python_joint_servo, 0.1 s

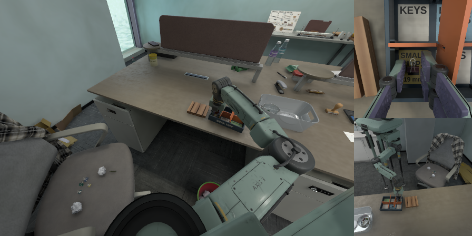R joints 87 87 -87 86 74 -83 -127, 676 -459 783, 16 -23 -96, -81 -59 1, 22. Torso joints 604. Base. Camera 231 -29 1335, 65 -25 -72, -36 -93 0
arm.servo_j([1.523, 1.522, -1.527, 1.493, 1.295, -1.444, -2.223])
arm.gripper.move(0.022)
torso.move(0.604)
base.move(0.000, 0.000, 0.000)

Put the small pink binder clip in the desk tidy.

arm.servo_j([1.522, 1.543, -1.503, 1.493, 1.314, -1.468, -2.228])
